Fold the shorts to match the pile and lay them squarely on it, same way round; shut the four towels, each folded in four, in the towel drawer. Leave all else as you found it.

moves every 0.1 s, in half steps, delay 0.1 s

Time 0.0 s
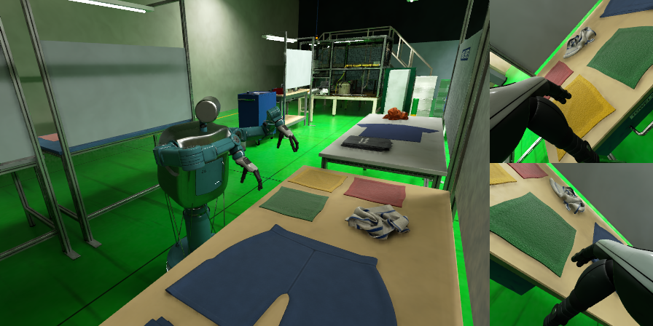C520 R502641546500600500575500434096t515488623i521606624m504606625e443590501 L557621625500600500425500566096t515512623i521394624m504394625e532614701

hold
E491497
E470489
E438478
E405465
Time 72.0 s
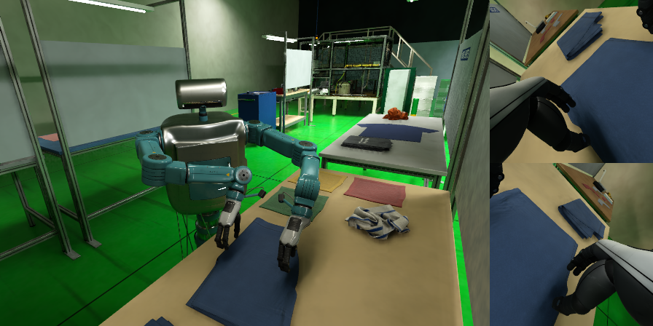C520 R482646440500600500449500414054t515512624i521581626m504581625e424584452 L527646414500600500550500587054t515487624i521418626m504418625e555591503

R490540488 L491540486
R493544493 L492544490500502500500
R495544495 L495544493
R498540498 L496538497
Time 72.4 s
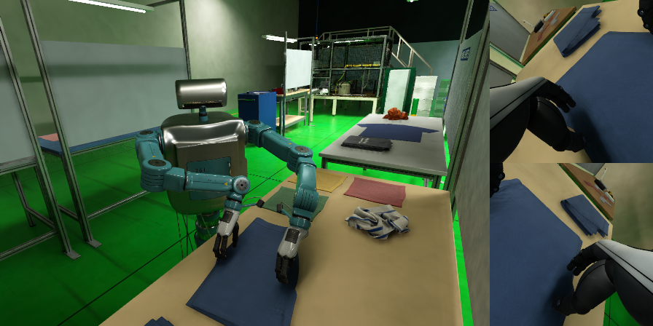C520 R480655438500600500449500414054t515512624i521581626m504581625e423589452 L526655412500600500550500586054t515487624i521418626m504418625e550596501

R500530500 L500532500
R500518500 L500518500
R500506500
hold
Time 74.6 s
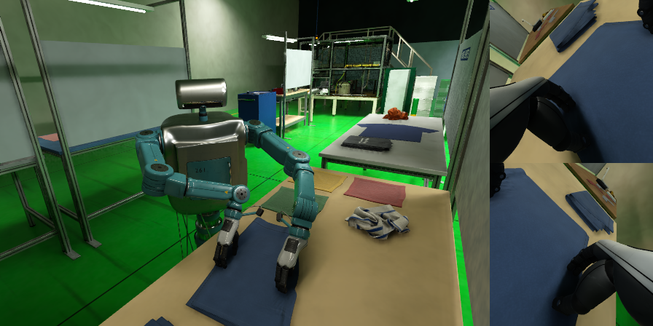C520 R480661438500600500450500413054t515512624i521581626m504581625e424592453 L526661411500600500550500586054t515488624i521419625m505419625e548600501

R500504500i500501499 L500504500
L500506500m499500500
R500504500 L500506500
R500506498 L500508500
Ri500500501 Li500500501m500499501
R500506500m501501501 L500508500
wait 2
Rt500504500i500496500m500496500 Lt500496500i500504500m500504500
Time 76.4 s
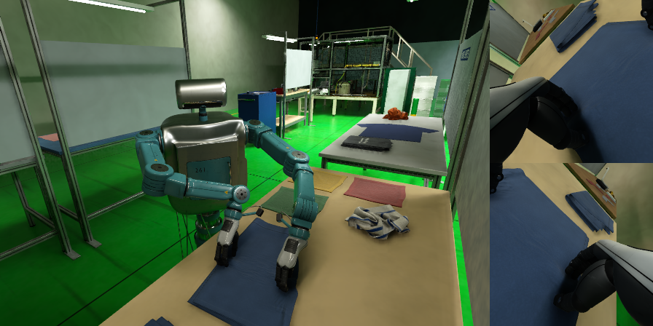C520 R480661438500600500450500413037t515518625i521570626m504570625e424592453 L525661411500600499550501586038t515482625i521430626m504430625e548600500

Rt500506500i500493500m500495500 Lt500494500i500506500m500505500
Rt500506500i500493500m500495500 Lt500494500i500507500m500505500
R500508500t500507499i500493499m500495500 Lt500493499i500507499m500505500
Rt500507499i500492499m500495500 Lt500493499i500507499m500505500
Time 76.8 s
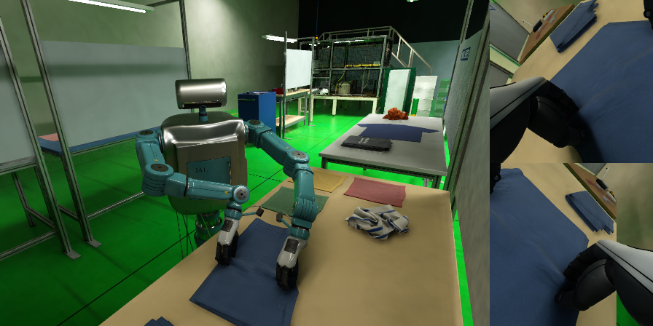C520 R480661438500600500450500413029t515521625i521564626m505565625e424592453 L525661411500600499550501586029t515479625i521435626m504435625e548600500

Rt500507499i500493499m500495500 Lt500493499i500507499m500505500
R500506500t500505500i500494500m500495500 Lm500505500
Rt500505500i500494500m500495500 Lt500495500i500505500m500505500
Rt500506500i500493500m500495500 Lt500495500i500505500m500505500
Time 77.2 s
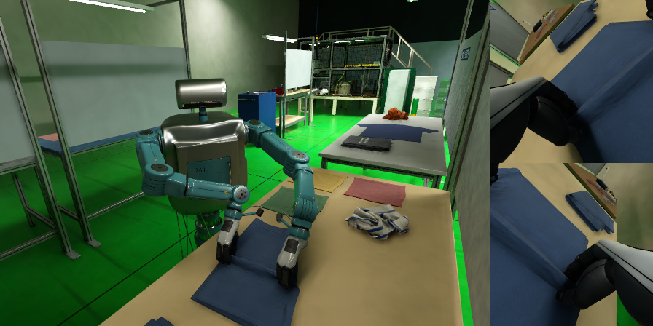C520 R480661438500600500450500413018t515525624i521558626m505559625e424592453 L525661411500600499550501586018t515474624i521442625m504441625e548600500

R500508500t500508500i500492499m500495500 Lt500493500i500505500m500505500
Rt500503500i500497499m500494500 L502510502t500498500i500506500m500505500
R500508500t500503499i499498498m500494499 Li500507499m500506500
Ri499499499m500493499 Li500508498m500506499
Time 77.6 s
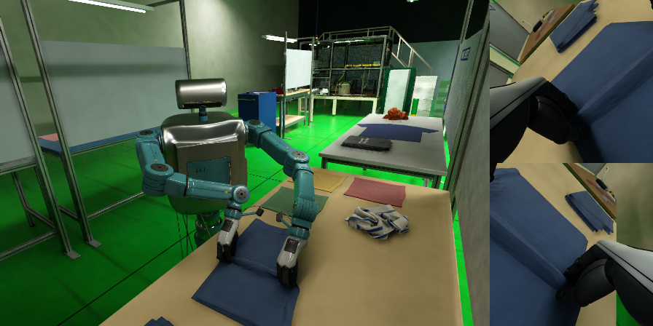C520 R480661438500600500450500413014t515525626i522554627m505555626e424592453 L525661411500600499550501586013t515474625i522446626m504446626e548600500

Rt501518496i499489496m500496497 Lt500493499i499505499m500502499
R500506502t503533490i498481492m500492495 Lt502477494i498513495m501505497
Rt505545481i497474486m500489492 Lt504463486i497521490m501510494
R500506500t505542480i497476486m501490494 L502508500t505457481i497525486m501513493
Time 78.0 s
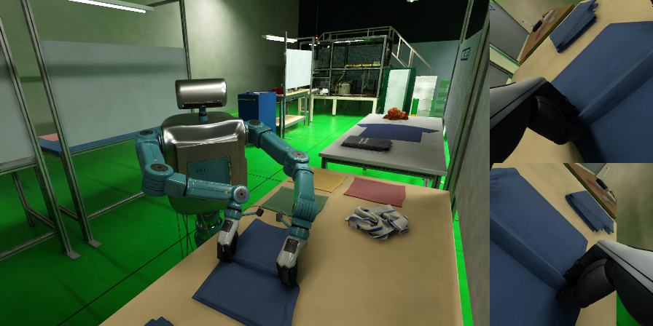C520 R480661438500600500450500413005t515529625i521547624m504550624e424592453 L525661411500600500550500586009t515473625i521451625m504449625e548600500

Ri496476486m502490495
R500506500 Lt504459481i497524486m501511494
R500508500 L502510498t504459481i497526486m502511494
Ri496474485m499489494
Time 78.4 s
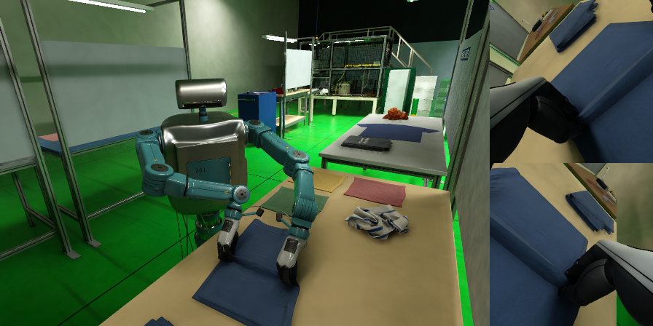C520 R481661438500600500450500413003t515531624i521548625m506549624e424592453 L525661412500600500550500586004t516470625i521452625m503451624e548600501

Rt505541481 Lt504458480i496526485m502512493
Lm503512494
hold
L502508500
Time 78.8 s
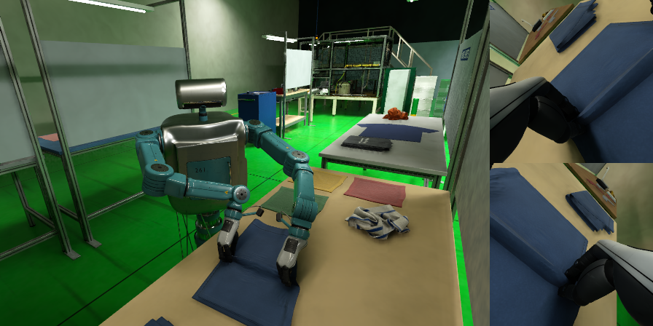C520 R481661438500600500450500413002t515531624i521548625m508549624e424592453 L525661411500600500550500586003t516470625i521452625m504452624e548600500

Rt505541480 Lt504457480m501513493
hold
hold
L500510498
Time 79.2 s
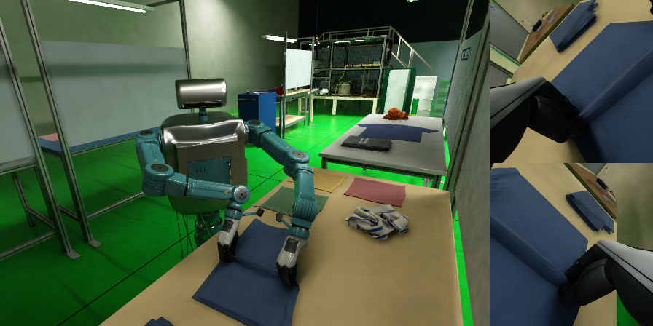C520 R481661438500600500450500413002t515531625i521548625m508549624e424592453 L525661411500600500550500586003t516470625i522452625m505452625e548600501

hold
hold
L502510500
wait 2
R498496500 L502500500
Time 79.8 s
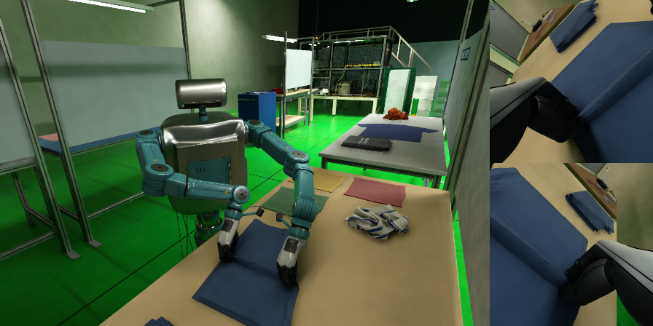C520 R481661438500600500450500413002t515531625i521548625m508549624e424592453 L525661411500600500550500586003t516470625i522452625m505452625e548600500

R498486500 L502488500
R500474500 L500474498
R500462500 L500462498
R500456500 L502456498
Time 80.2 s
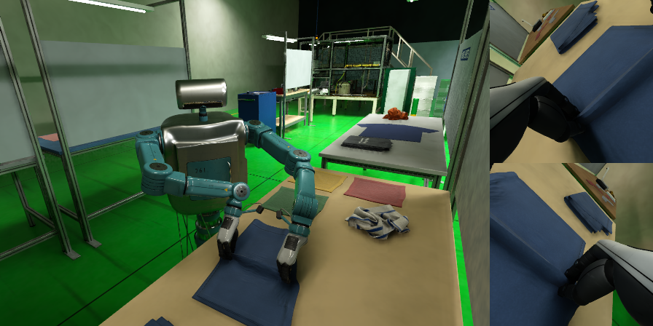C520 R481657438500600500450500413002t515531625i521548625m508549624e424591452 L525658411500600500550500586003t516469625i522451625m505452625e549598501

R498454500 L502454500
R498452500 L500452500
R498452500e498468498 L500452500
R500452500e500466498 L500452498
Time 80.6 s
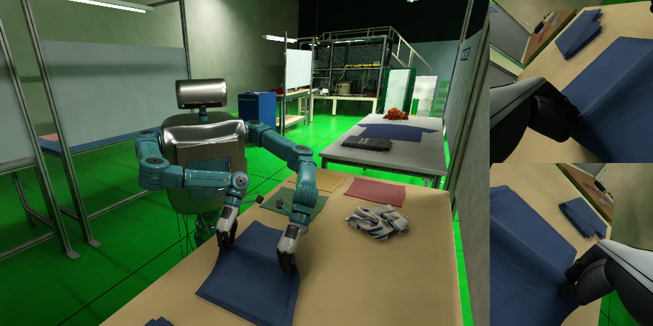C520 R480648438500600500450500413002t515531625i521548625m508549624e422586451 L525648411500600500550500586003t517469625i522451625m505452625e551594501

R500452500e502460498 L500454498502500500500
R500454500e502452500 L500454498
R500452500e504448503 L500452500
R500456502e503450505 L500454500
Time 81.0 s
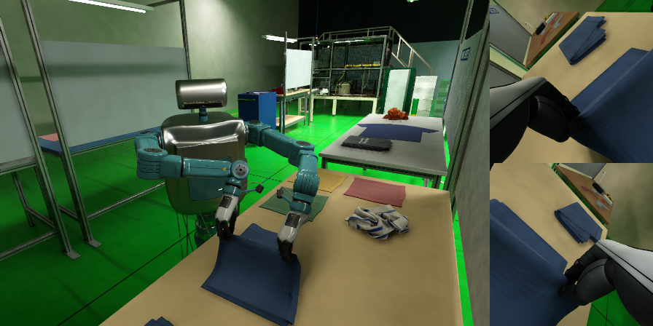C520 R480637437500600500450500413002t515531625i521548625m508549624e422577451 L525638411500600500550500586003t517469625i522451625m505452625e552589501

R500460502e501462504 L500460500
R500468500e499474504 L500468500
R498476500 L500476500
R500486500 L502486500
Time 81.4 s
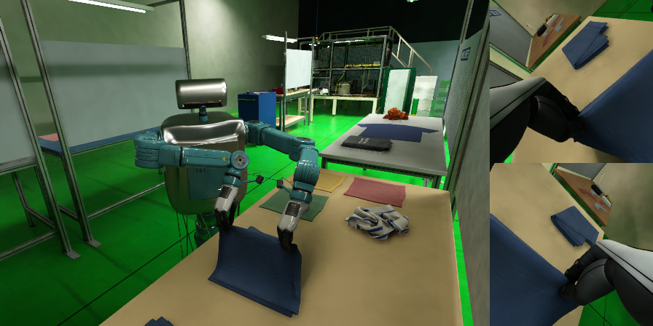C520 R480630438500600500450500413002t515531625i521548625m508549624e422569452 L525630411500600500550500586003t517469625i522451625m505452625e553585501

R500496500500500502500m497488494
hold
hold
L500500500
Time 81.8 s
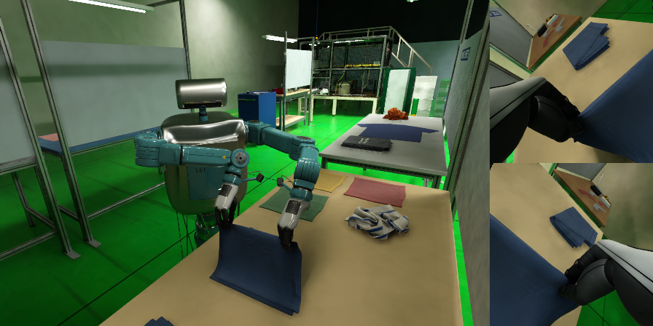C520 R480629438499600500450499413002t515531625i521548625m506549625e422568452 L526629411500600500550500586003t517469625i522451625m505452625e553584501

hold
R500498500 L500498500
R500486502500500498500e498482502 L500486500
R498472502e497464505 L500470500
R498460500502500498500e495460507 L500460502
R498454500 L502454502
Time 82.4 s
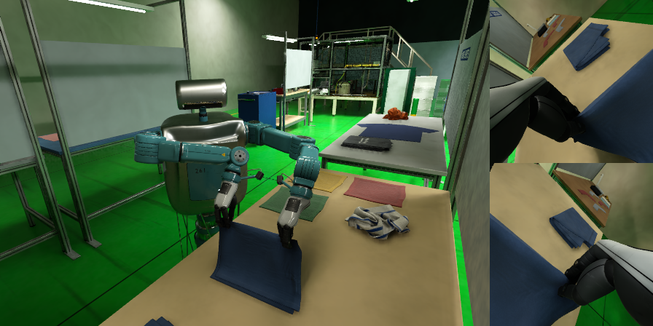C520 R480626438500600500450500413002t515531625i521548625m506549625e422564452 L525626411500600501550499586003t517469625i522451625m505452625e553583501

R498452502e494462509 L501452504500500498500
R497450504e494456511 L500448502500498498500
R497444504500498500500e491458513 L499444506
R497442505e490462510 L498442508502498500500e500466502
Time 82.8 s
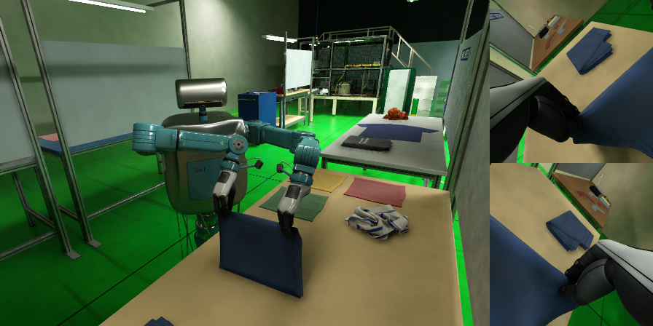C520 R480616438501600501450501414002t515531625i521548625m506549625e421556454 L525616412501600501550499587003t517469625i522451625m505452625e553577501

R495442503502496498500e487452516 L500442508502496498500
R495438505502496498500m499488493e484448519 L498436510502496498500
R491442506502496498500e481460515 L497442516502496498500
R491446504502494498500 L497446514502494498500
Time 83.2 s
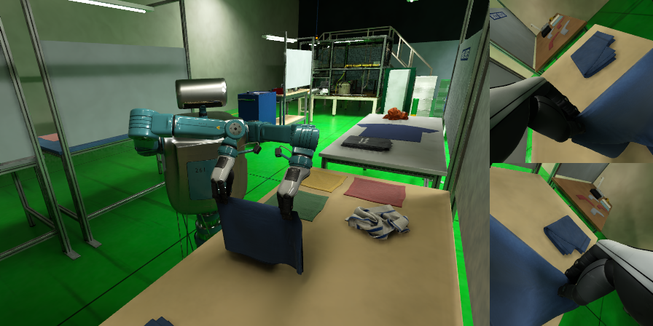C520 R479603439501600502452502412002t515531625i521548625m506549625e419546458 L525604414501600502548498588003t516469625i522451625m505452625e552570501

R491452506504494499500 L497452516502494498500
R490460508504494499500e484476509 L496458518504494499500
R488468508502492498500e481470513 L498468520504492499500
R486474507502490498500e477472512 L496474522504490499500
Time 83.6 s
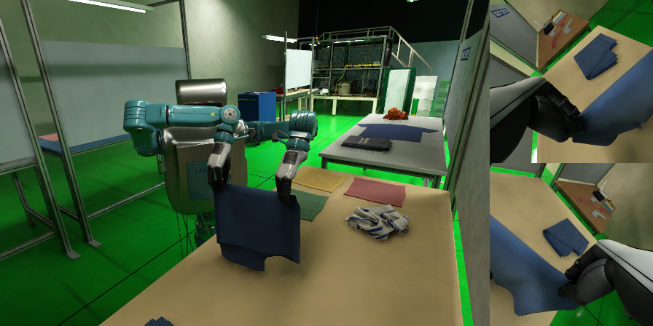C520 R477593440502600504456505411002t515531625i521548625m504549625e415541459 L524594417502600504544496590003t516469625i522451625m505452625e553564502

R482478509504488499500m501488493e469482504 L492478529505488497500
R476480509507486497500e462488498 L487480536505484497500
R469482510507480497500 L483482544507480497500
R465482511507478497500 L480482549508478500500
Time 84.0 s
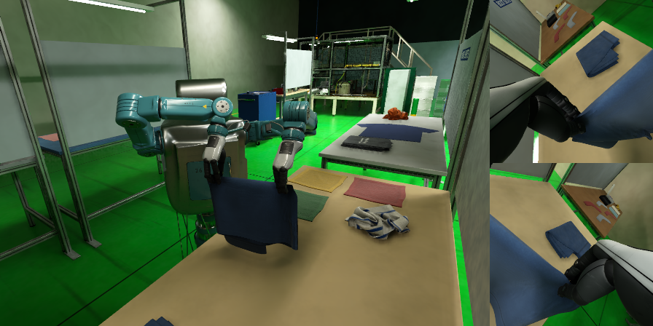C520 R474589442503600507464508407002t515531625i521548625m504549624e408537461 L523589423503600507536492593003t516469625i522451625m505452625e555560506

R463484511509476498500 L477484555509476498500
R463486513511474498500 L474486560509474498500
R462488515511472498500 L471488562511472498500e508470522
R462488515510472500500 L471490564510472500500
